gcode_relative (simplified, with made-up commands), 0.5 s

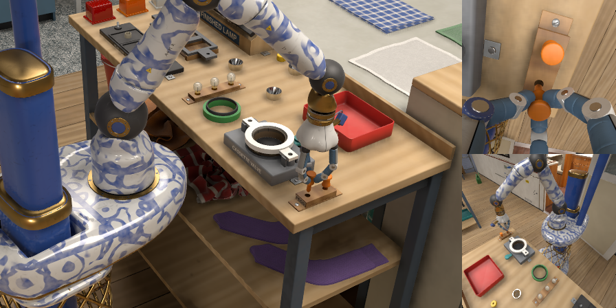R 375 -277 73, -4 0 -100, -40 -92 2, 10, tips 0 -13 146, 12 6 145, -11 6 146. Base. Camera -722 -1158 1099, 57 59 -57, 74 -67 5

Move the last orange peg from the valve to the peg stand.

G91 G1 X0.1 Y0.0 Z-22.1 A-0.1 B0.3 C0.1 S0.0
M100 (thumb) 0.0 1.4 -0.2
M100 (index) -1.7 -0.6 -0.6
M100 (middle) 2.1 -1.9 -2.1
